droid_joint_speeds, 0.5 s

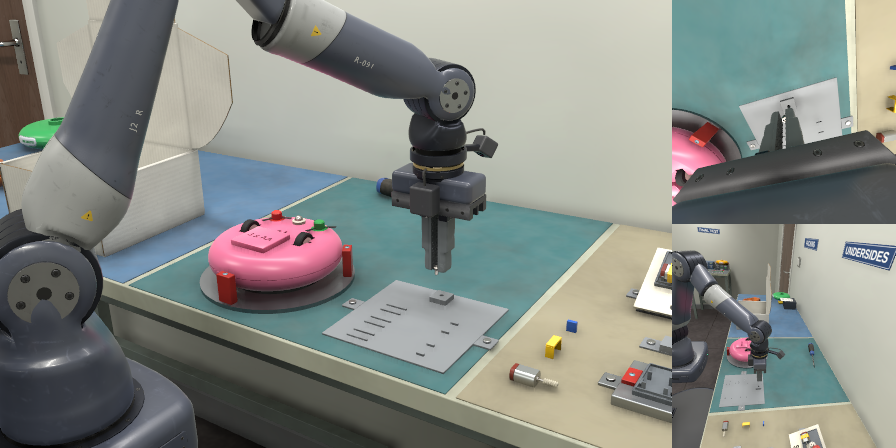R joints 30 36 82 0 62 -31, 472 -238 58, 1 0 -100, 1 -100 0, 8. Torso joints 398. Base. Camera -317 -677 464, 74 57 -36, 59 -80 -5

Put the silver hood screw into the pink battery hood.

[-0.35, -0.41, 0.26, 0.00, 0.15, 0.35, 1.00, 0.000, 0.000, 0.000, 0.000]
